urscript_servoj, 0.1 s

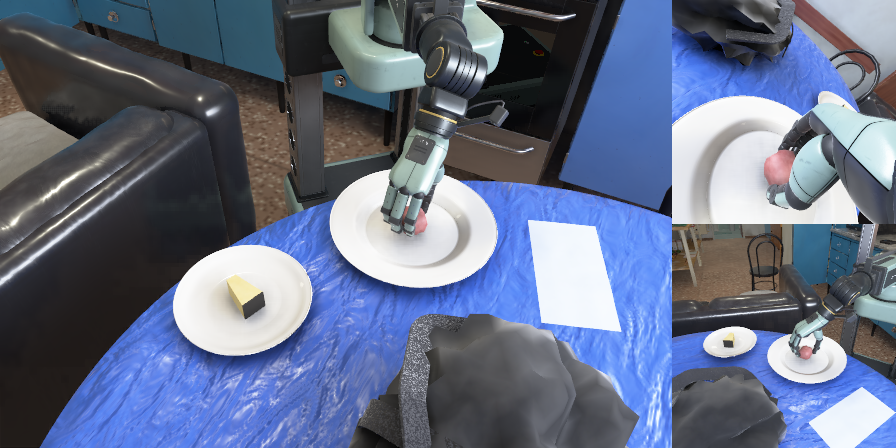R joints 13 92 4 16 -24 -63 42, 543 -168 41, 1 -1 -100, 65 -76 1, 40, tips 15 20 124, 21 75 125, 4 76 125, -13 71 122. Torso joints 483. Camera 1120 -474 677, -67 20 -71, 29 96 0
servoj([0.2220, 1.6104, 0.004, 0.016, -0.4229, -1.0975, 0.7393])
rq_move(148)
set_thumb([0.015, 0.020, 0.124])
set_index([0.021, 0.075, 0.125])
set_middle([0.004, 0.076, 0.125])
set_ring([-0.013, 0.071, 0.122])
set_torso([0.483])

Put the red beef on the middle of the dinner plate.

servoj([0.2176, 1.5846, 0.002, 0.014, -0.4270, -1.0781, 0.7530])
rq_move(187)
set_thumb([0.016, 0.036, 0.121])
set_index([0.020, 0.066, 0.123])
set_middle([0.004, 0.071, 0.124])
set_ring([-0.013, 0.072, 0.122])
